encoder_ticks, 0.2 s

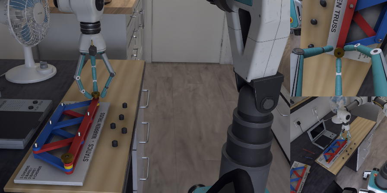R joints 100 49 -99 109 -90 84 -90, 483 -153 72, 0 1 -100, 87 -50 0, 32, tips 0 -23 199, 19 11 199, -20 11 199. Torso joints 256. Base. Camera 495 778 513, -16 -88 -44, -98 19 0
3191,2608,927,3291,1025,2999,1023,32,0,-23,199,19,11,199,-20,11,199,256,0,0,2048

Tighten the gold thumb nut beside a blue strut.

3195,2608,923,3291,1024,2995,614,32,0,-22,199,19,11,199,-20,11,199,256,0,0,2048
